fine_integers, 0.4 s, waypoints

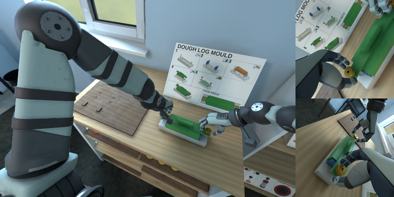R 484 -86 905, 0 1 -100, 9 100 1, 34, tips 13 16 104, 20 62 105, 5 62 105, -8 34 55. L 489 110 907, 0 0 -100, -97 26 0, 33, tips 13 -17 105, 20 -62 106, 5 -63 106, -8 -34 55. Base. Head 24 47. Camera 127 32 1401, 62 28 -73, 41 -91 0
48393,-8607,90495,1376,31367,105,3371,1276,1601,10426,2000,6234,10496,549,6228,10546,-845,3407,5540,48857,10965,90737,-19151,24869,-66,3316,1278,-1668,10451,2044,-6224,10582,481,-6264,10562,-827,-3354,5491,0,0,0,4265,8188

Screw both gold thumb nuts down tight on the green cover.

48370,-8620,90413,-11583,29181,79,3405,1277,1539,10410,2000,6220,10493,549,6247,10503,-843,3407,5551,48954,10849,90744,-27661,14844,-126,3304,1270,-1635,10452,2043,-6206,10580,480,-6270,10559,-826,-3354,5501,-12,21,2,4261,8192
